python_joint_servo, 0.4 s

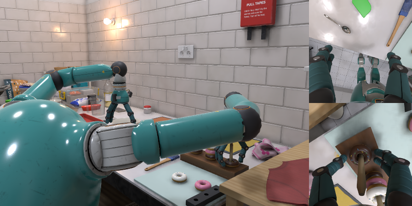R joints 111 74 -73 76 96 -89 -112, 614 -336 828, 1 1 -100, -77 64 0, 64, tips 0 -42 145, 12 40 147, -12 40 146. L joints 131 64 -76 100 -72 97 -24, 509 134 940, 0 0 -100, 0 -100 0, 126, tips 0 75 145, 12 -74 147, -12 -74 147. Torso joints 327. Base. Camera -360 -654 1246, 81 56 -19, 57 -82 -2
right.servo_j([1.931, 1.286, -1.281, 1.331, 1.680, -1.561, -1.953])
right.gripper.move(0.064)
right.move_thumb(0.000, -0.042, 0.145)
right.move_index(0.012, 0.040, 0.147)
right.move_middle(-0.012, 0.040, 0.146)
left.servo_j([2.287, 1.121, -1.320, 1.740, -1.253, 1.695, -0.417])
left.gripper.move(0.126)
left.move_thumb(0.000, 0.075, 0.145)
left.move_index(0.012, -0.074, 0.147)
left.move_middle(-0.012, -0.074, 0.147)
torso.move(0.327)
base.move(0.000, 0.000, 0.000)

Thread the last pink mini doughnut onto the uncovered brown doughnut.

right.servo_j([1.936, 1.287, -1.279, 1.329, 1.681, -1.568, -1.953])
right.gripper.move(0.072)
right.move_thumb(0.000, -0.045, 0.145)
right.move_index(0.012, 0.044, 0.146)
right.move_middle(-0.012, 0.044, 0.146)
